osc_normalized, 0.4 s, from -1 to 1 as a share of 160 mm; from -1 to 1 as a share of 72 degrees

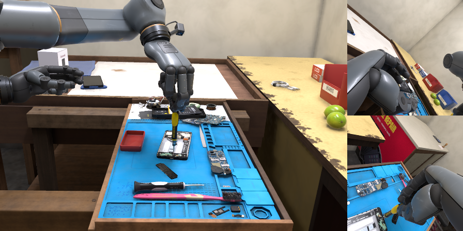R 727 -154 129, -2 -8 -100, 15 -99 8, 4, tips 17 35 123, 24 55 125, 6 56 124, -14 43 56. L 540 26 150, 89 -45 -6, -46 -89 -5, 42, tips 17 -17 124, 26 -76 124, 6 -75 124, -13 -41 66. Camera 451 -746 353, 39 85 -36, 91 -40 3

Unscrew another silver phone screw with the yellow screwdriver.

[0.004, 0.011, 0.008, -0.002, -0.004, 0.274, 1.00, 0.000, 0.000, 0.000, 0.000, 0.000, 0.000, 0.000, 0.000, 0.000, 0.000, 0.000, 0.000, 0.000, 0.000, 0.000, 0.000, 0.000, 0.000, 0.13, 0.000, 0.000, 0.000, 0.000, 0.000, 0.000, 0.000, 0.000, 0.000, 0.000, 0.000, 0.000]
